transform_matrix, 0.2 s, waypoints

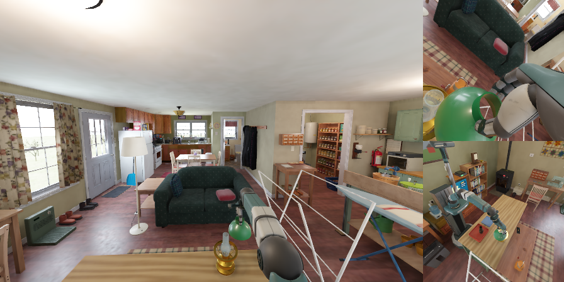R 796 -92 304, 0 0 -100, 99 -14 0, 46, tips 15 15 124, 21 76 125, 4 76 125. Camera 31 163 851, 99 -11 -10, -11 -99 0
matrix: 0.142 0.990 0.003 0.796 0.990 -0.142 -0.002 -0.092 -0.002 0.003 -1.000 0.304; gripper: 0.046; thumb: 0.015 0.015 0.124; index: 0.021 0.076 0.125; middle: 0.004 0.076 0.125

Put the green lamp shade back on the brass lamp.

matrix: 0.042 0.999 0.002 0.803 0.999 -0.042 -0.002 -0.017 -0.002 0.002 -1.000 0.303; gripper: 0.031; thumb: 0.016 0.036 0.120; index: 0.020 0.061 0.122; middle: 0.004 0.069 0.123
